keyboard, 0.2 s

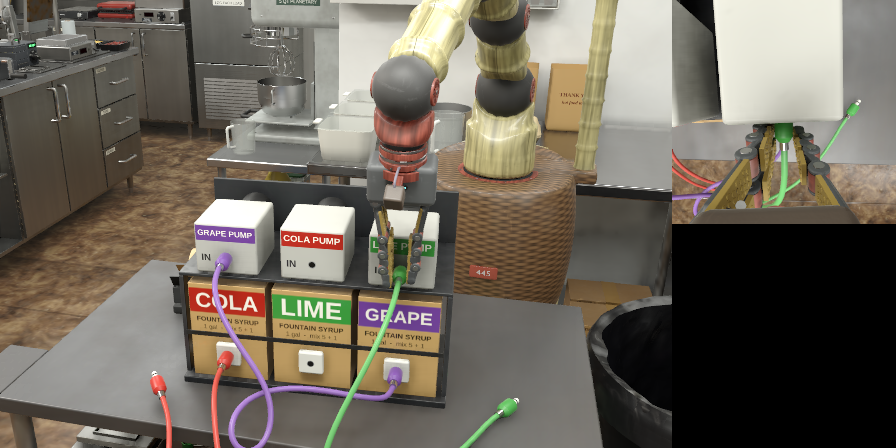R 94 456 944, 3 99 17, 99 0 -17, 20. Base. Camera 697, 0 38 93, 100 0 0

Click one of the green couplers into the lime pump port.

> a1 f2 w2 i1 z10
